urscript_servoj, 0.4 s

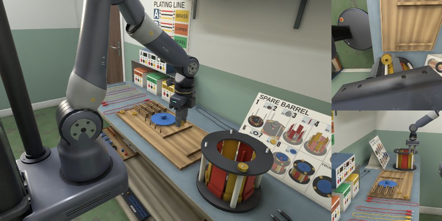R joints 8 23 104 1 53 -114, 421 -44 203, 0 2 -100, 96 27 1, 29. Torso joints 569. Base. Camera -73 -557 605, 56 70 -45, 79 -61 4
servoj([0.1315, 0.3931, 1.8186, 0.0207, 0.9297, -1.9874])
rq_move(188)
set_torso([0.569])
set_base([0.000, 0.000, 0.0000])

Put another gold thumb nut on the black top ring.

servoj([0.4001, 0.4151, 1.7208, 0.0105, 1.0026, -2.6880])
rq_move(255)
